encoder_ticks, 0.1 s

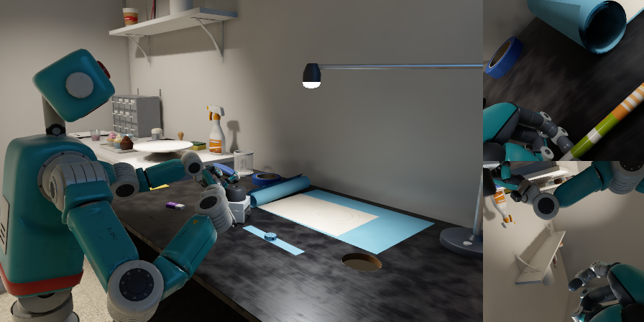R joints 7 50 11 122 -39 31 4, 378 -170 187, 89 21 40, -23 97 0, 34, tips 10 1 73, 10 61 74, 4 29 49, -6 27 43, -14 26 39. L joints 69 6 -32 54 18 -71 37, 535 80 8, 3 -15 -99, -98 -19 0, 2, tips 11 -20 72, 13 -34 72, 4 -29 45, -7 -27 40, -14 -27 36. Torso joints 204. Camera -120 -825 393, 62 75 -22, 77 -64 0
2132,2615,2168,3440,1602,2401,2090,34,10,1,73,10,61,74,4,29,49,-6,27,43,-14,26,39,2838,2117,1682,2663,2247,1245,2470,2,11,-20,72,13,-34,72,4,-29,45,-7,-27,40,-14,-27,36,204

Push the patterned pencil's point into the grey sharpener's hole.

2131,2615,2168,3440,1602,2401,2090,34,10,1,73,10,60,74,4,29,49,-6,26,43,-14,26,39,2877,2117,1684,2675,2253,1205,2451,0,12,-24,71,13,-30,71,4,-29,46,-7,-27,40,-14,-27,36,204
